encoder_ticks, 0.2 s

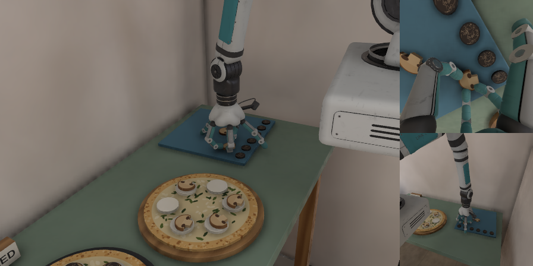R joints 24 56 109 0 14 -110, 477 -181 16, 0 0 -100, 6 100 0, 30, tips 0 -24 133, 108 -35 132, 14 19 133, -13 17 133, -108 -35 134. Torso joints 859. Base. Camera 107 694 574, 41 -78 -47, -89 -44 -5
2316,2688,3292,2051,2213,793,30,0,-24,133,108,-35,132,14,19,133,-13,17,133,-108,-35,134,859,0,0,2048

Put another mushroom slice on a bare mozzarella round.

2315,2685,3292,2051,2215,793,28,0,-23,132,109,-35,132,13,18,132,-12,17,132,-110,-36,131,859,0,0,2048
